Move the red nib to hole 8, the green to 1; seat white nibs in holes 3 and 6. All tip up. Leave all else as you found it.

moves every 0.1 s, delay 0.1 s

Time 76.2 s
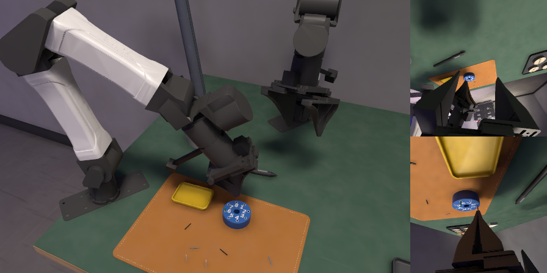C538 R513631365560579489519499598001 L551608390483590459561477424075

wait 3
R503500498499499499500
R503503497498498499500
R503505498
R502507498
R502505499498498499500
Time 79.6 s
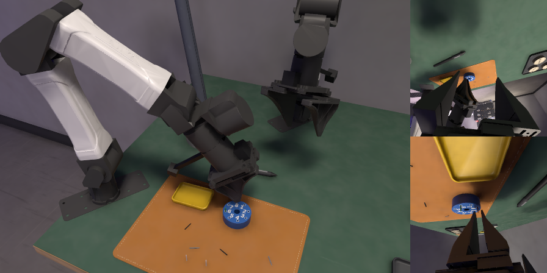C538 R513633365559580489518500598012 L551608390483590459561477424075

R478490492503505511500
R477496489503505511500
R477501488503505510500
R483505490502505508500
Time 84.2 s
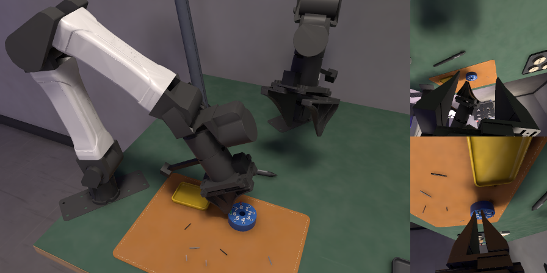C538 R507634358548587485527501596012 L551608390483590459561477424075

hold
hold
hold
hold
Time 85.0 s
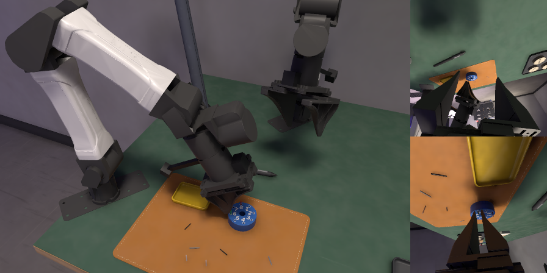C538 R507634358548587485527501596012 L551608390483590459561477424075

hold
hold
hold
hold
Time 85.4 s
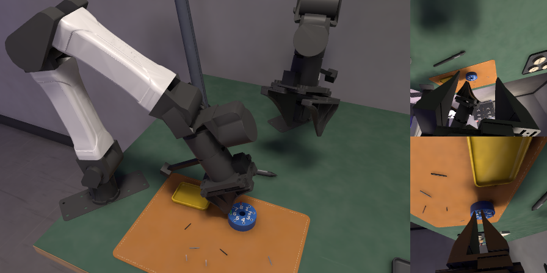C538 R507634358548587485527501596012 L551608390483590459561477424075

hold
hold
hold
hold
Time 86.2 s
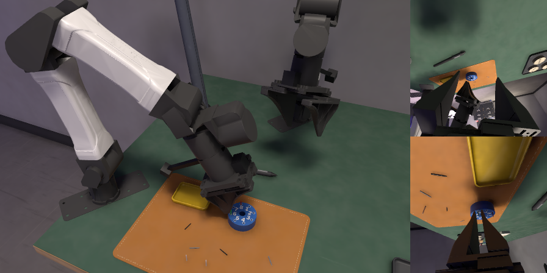C538 R507634358548587485527501596012 L551608390483590459561477424075

hold
hold
hold
hold
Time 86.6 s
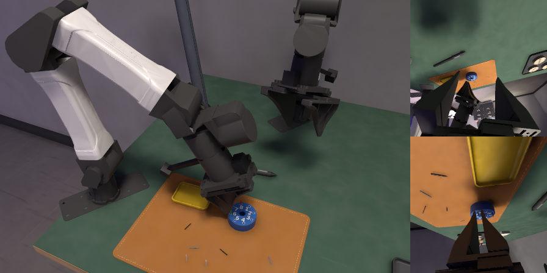C538 R507634358548587485527501596012 L551608390483590459561477424075

hold
hold
hold
hold
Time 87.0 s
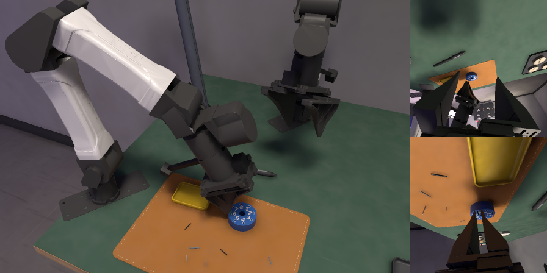C538 R507634358548587485527501596012 L551608390483590459561477424075

hold
hold
hold
hold
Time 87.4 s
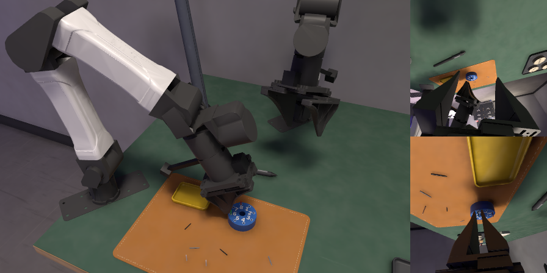C538 R507634358548587485527501596012 L551608390483590459561477424075

hold
hold
hold
hold
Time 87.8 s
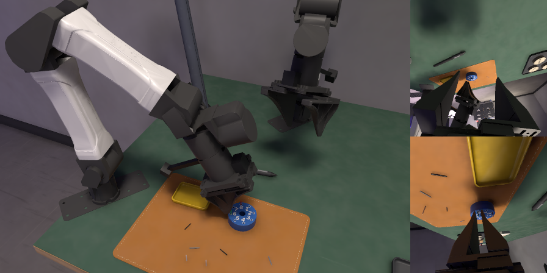C538 R507634358548587485527501596012 L551608390483590459561477424075

hold
hold
hold
hold
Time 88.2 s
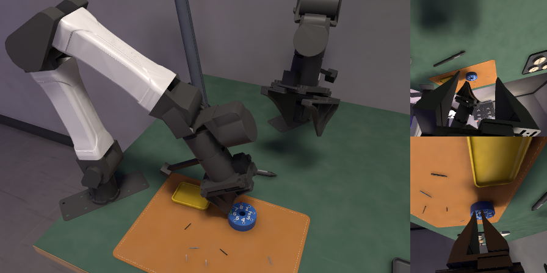C538 R507634358548587485527501596012 L551608390483590459561477424075

hold
hold
hold
hold
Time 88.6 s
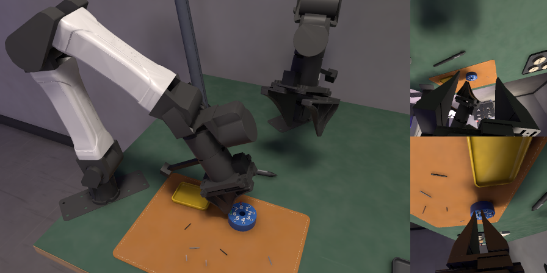C538 R507634358548587485527501596012 L551608390483590459561477424075

hold
hold
hold
hold
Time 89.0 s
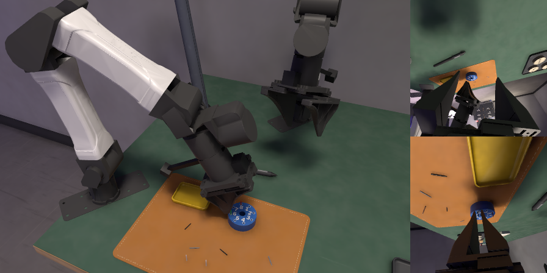C538 R507634358548587485527501596012 L551608390483590459561477424075

hold
hold
hold
hold
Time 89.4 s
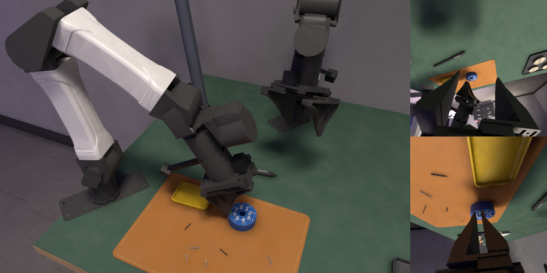C538 R507634358548587485527501596012 L551608390483590459561477424075

hold
hold
hold
hold
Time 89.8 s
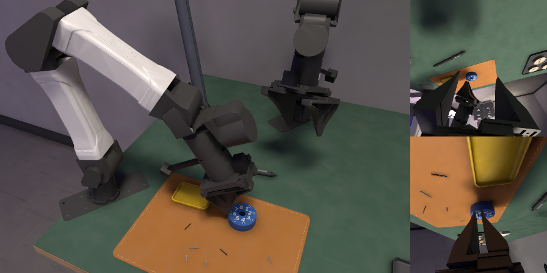C538 R507634358548587485527501596012 L551608390483590459561477424075

hold
hold
hold
hold
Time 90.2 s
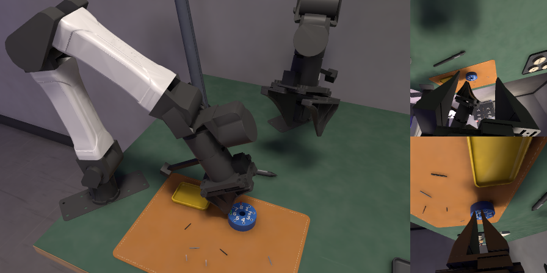C538 R507634358548587485527501596012 L551608390483590459561477424075

hold
hold
R498501501
hold
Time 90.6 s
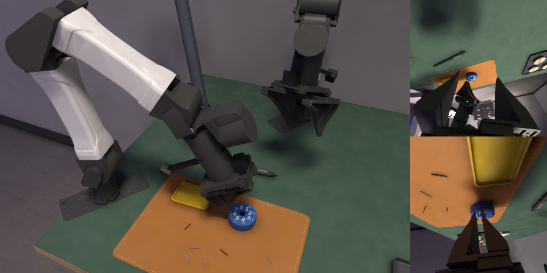C538 R507634358548587485527501596012 L551608390483590459561477424075

hold
hold
hold
hold
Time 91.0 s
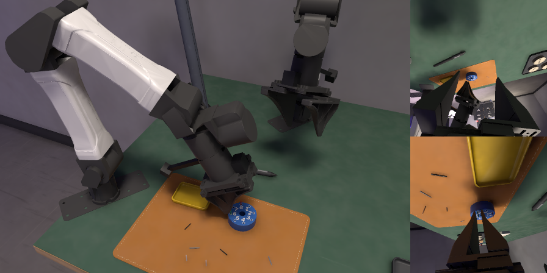C538 R507634358548587485527501596012 L551608390483590459561477424075

hold
hold
hold
hold
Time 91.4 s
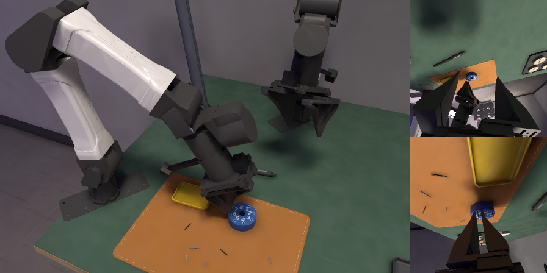C538 R507634358548587485527501596012 L551608390483590459561477424075

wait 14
L497500499501499502495
L494501497501496505483
L490502493503493509500
L486503489504490512489
L483504484506487516500
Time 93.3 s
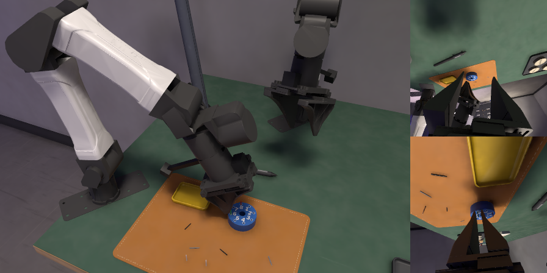C538 R507634358548587485527501596012 L550609390482590460563479425058

L480505480507484519488
L479505479508482521500
L477506478509481522489
L477505478510481523500
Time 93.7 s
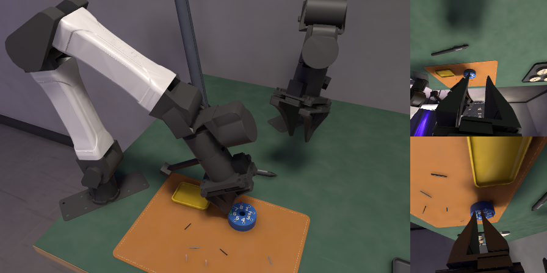C538 R507634358548587485527501596012 L547611386476590463574493433035

L476505477510481523488
L476505477510481523500
L476505477509481523500
L477505477509481523500
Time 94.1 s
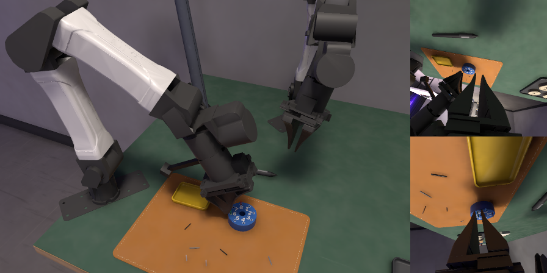C538 R507634358548587485527501596012 L542613380466588467584513448012

L477505477509481522500
L477505477510481522500
L477505477510481522500
L477505477510480523500
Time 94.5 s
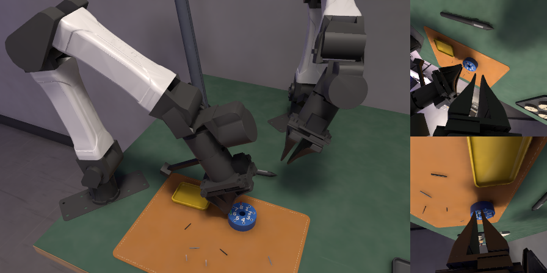C538 R507634358548587485527501596012 L537617374456584468588533466012

L476505477510480523500
L476505478509480523500
L476505477509480523500
L476505477508480523500
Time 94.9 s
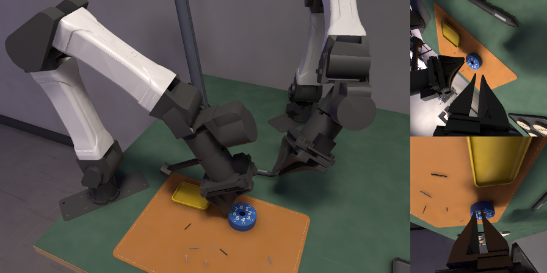C538 R507634358548587485527501596012 L532620369447579468585552486012

L476505477508480523500
L476505478508481523500
L477505480508481523500
L479505483508483521500
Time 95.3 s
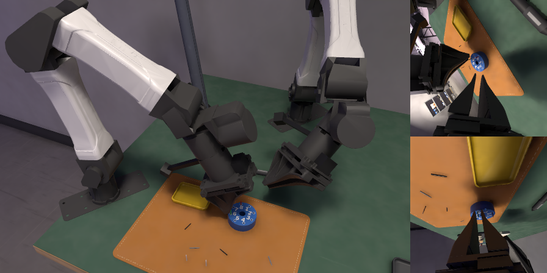C538 R507634358548587485527501596012 L527624365439571465574566507012

L481505487508485518500
L484504490506488514500
L488504492505491510500
L491503493
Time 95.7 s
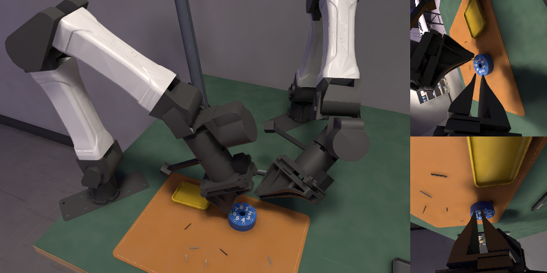C538 R507634358548587485527501596012 L522628362435565461561576524012

L494501494501497503500
L496500495
hold
hold
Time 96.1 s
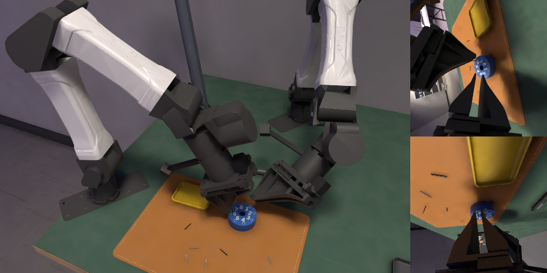C538 R507634358548587485527501596012 L520629361434563460556577529012

hold
L499499498
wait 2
L497499496499499501488
L495500494
L490502493499500501500
L487505492499501501500
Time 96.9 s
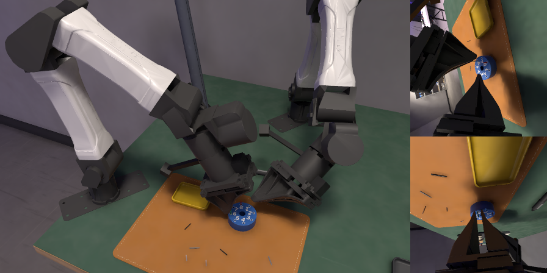C538 R507634358548587485527501596012 L520629360433563460556578529000

L485508493499501502500
L487511496499502502500
L491513498
L495512499499502501500
